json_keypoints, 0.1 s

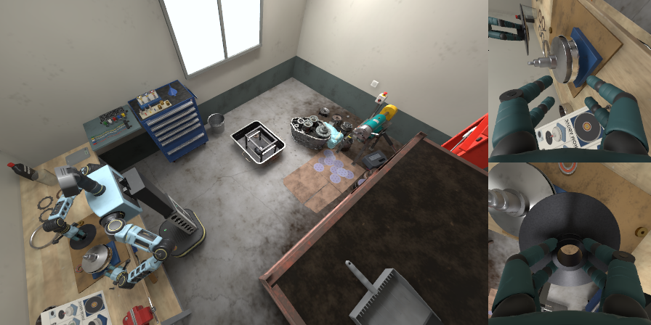R 404 -51 1113, 9 4 -99, 42 -91 0, 33, tips 20 -23 129, 19 25 131, -19 24 130, -19 -24 130. L 314 272 1060, 47 -74 -48, -28 39 -88, 48, tips 19 32 131, 19 -32 131, -19 -32 131, -19 32 131. Base. Camera -369 864 2365, -30 -45 -84, -79 62 -5
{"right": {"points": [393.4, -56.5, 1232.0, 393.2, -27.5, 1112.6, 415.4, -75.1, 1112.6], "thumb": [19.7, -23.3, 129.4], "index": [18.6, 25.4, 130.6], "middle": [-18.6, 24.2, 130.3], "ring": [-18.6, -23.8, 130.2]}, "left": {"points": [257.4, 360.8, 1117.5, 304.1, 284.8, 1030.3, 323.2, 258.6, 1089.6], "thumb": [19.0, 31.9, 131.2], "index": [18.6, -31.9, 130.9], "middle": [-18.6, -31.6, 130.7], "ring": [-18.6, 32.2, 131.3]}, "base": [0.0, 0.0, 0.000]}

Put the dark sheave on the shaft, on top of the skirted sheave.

{"right": {"points": [401.2, 1.8, 1276.8, 400.8, 24.2, 1157.4, 422.1, -7.0, 1157.5], "thumb": [17.8, 10.6, 111.4], "index": [18.6, -25.3, 92.8], "middle": [-17.6, -24.7, 94.3], "ring": [-17.6, 25.0, 94.3]}, "left": {"points": [256.5, 361.0, 1117.5, 303.3, 284.8, 1030.7, 322.2, 258.8, 1089.6], "thumb": [18.9, 32.6, 130.7], "index": [18.6, -31.4, 130.5], "middle": [-18.6, -31.9, 130.8], "ring": [-18.6, 32.7, 130.8]}, "base": [0.1, 0.0, 0.000]}
